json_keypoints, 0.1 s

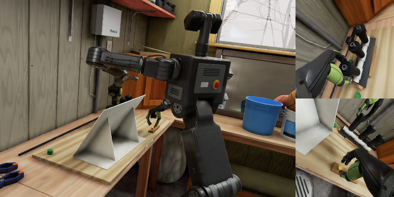R 308 26 72, 0 0 -100, 83 56 0, 25, tips 15 27 125, 24 67 125, 6 67 125, -10 40 66, -21 39 60. L 498 208 179, -1 1 -100, -99 15 1, 56, tips 15 -11 124, 24 -82 126, 6 -82 125, -10 -40 66, -22 -39 59. Base. Camera -830 901 584, 79 -56 -24, -55 -83 12
{"right": {"points": [308.3, 26.3, 192.4, 289.6, 13.3, 72.4, 327.4, 38.6, 72.4], "thumb": [15.0, 26.6, 124.6], "index": [23.8, 67.2, 125.3], "middle": [6.2, 67.0, 124.9], "ring": [-9.8, 40.1, 65.9], "little": [-21.4, 39.0, 59.9]}, "left": {"points": [499.2, 206.6, 299.1, 460.7, 213.2, 179.5, 536.0, 201.9, 178.8], "thumb": [15.2, -11.1, 124.2], "index": [23.5, -82.3, 125.7], "middle": [6.2, -82.3, 125.2], "ring": [-10.0, -40.2, 65.9], "little": [-21.6, -39.1, 59.5]}, "base": [0.0, 0.0, 0.000]}

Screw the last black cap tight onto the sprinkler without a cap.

{"right": {"points": [308.6, 25.8, 192.2, 289.8, 13.0, 72.2, 327.4, 38.2, 72.1], "thumb": [15.2, 26.7, 124.6], "index": [23.1, 66.8, 125.6], "middle": [6.2, 67.1, 124.9], "ring": [-9.9, 40.1, 65.7], "little": [-21.2, 38.9, 60.0]}, "left": {"points": [500.3, 206.8, 299.8, 463.6, 195.5, 179.9, 536.2, 218.4, 179.7], "thumb": [15.0, -11.3, 124.2], "middle": [6.2, -82.4, 125.2], "ring": [-10.2, -40.3, 65.3], "little": [-20.8, -38.6, 59.5]}, "base": [0.0, -0.1, 0.000]}
